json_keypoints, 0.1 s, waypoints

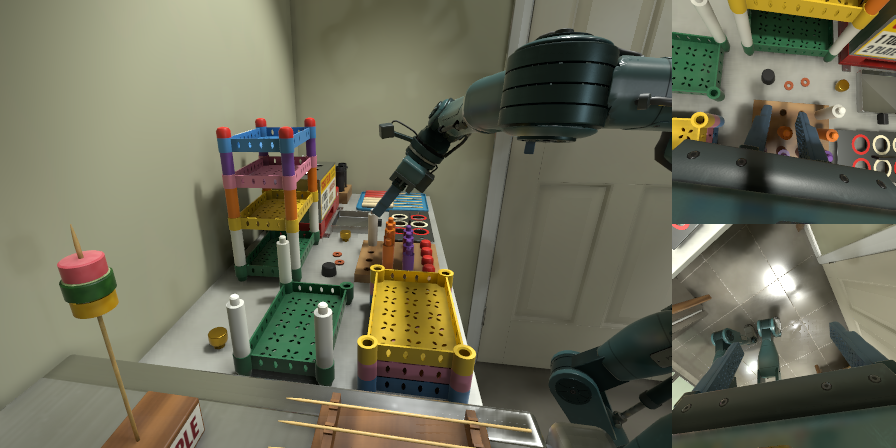R 347 -288 234, 0 0 -100, 0 -100 0, 110. L 596 109 151, 56 10 -82, 18 -98 0, 31. Base. Camera 348 751 379, 45 -82 -36, -88 -48 -2
{"right": {"points": [347.2, -288.0, 353.6, 347.3, -223.1, 233.5, 347.2, -353.1, 233.7]}, "left": {"points": [528.4, 96.6, 249.6, 600.2, 83.4, 150.9, 591.2, 133.9, 150.9]}, "base": [0.0, 0.0, 0.000]}

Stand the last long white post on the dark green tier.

{"right": {"points": [347.2, -288.1, 353.3, 347.2, -223.1, 233.3, 347.2, -353.1, 233.3]}, "left": {"points": [556.0, 29.1, 243.6, 628.5, 15.2, 145.6, 619.6, 65.8, 145.3]}, "base": [0.0, -0.1, 0.000]}
